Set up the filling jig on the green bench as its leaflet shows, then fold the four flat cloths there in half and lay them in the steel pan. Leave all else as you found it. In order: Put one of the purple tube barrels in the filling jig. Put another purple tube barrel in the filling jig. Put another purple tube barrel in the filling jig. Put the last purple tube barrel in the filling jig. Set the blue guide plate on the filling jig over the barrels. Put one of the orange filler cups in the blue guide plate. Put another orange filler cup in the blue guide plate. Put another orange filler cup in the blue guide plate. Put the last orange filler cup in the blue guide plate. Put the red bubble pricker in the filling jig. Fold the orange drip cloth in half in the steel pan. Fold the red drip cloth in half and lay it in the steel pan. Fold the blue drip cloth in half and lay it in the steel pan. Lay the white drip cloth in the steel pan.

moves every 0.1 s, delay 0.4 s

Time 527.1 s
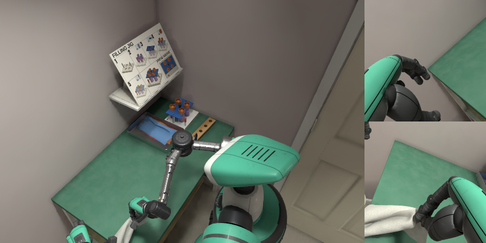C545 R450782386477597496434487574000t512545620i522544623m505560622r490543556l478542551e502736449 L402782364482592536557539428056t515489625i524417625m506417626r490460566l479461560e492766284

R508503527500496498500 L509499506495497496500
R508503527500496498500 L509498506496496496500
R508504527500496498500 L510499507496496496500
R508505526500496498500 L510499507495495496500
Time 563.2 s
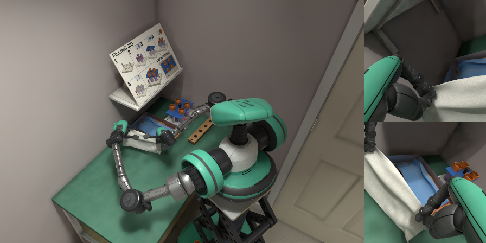C545 R468783494478597514492484598000t511549619i521541622m506564622r490543556l478542551e547733516 L423783512505588548505548412000t514459621i523456624m506445622r490457556l478458551e452764392

hold
hold
hold
hold
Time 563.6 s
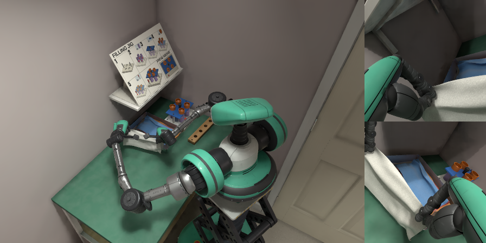C545 R469783494477596514492484598000t511549619i521541622m506564622r490543556l478542551e547733516 L423783513505588548505548412000t514459621i523456624m506445622r490456556l478458551e452764392

hold
hold
hold
hold
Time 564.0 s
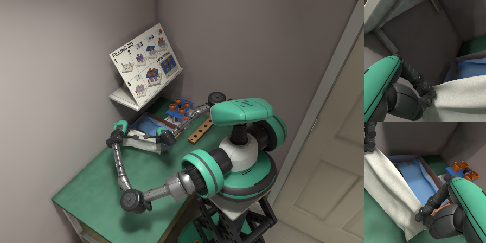C545 R469783494477596514492484598000t511549619i521541622m506564622r490543556l478542551e547733516 L423783513505588548505548412000t514459621i523456624m506445622r490456556l478458551e452764392

hold
hold
hold
hold
